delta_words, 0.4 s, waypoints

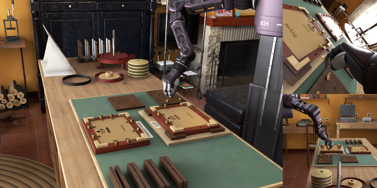R 146 484 1293, -1 100 1, -81 0 -59, 7, tips 12 29 105, 20 48 106, 5 48 105, -8 35 49, -18 34 45. Base. Camera 568, 1 35 94, 100 -2 0

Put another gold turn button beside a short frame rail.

R right 12 down 9 near 40 ccw 13 close 7t501508498i498494497m500497499r500500500l500500500 B500500500
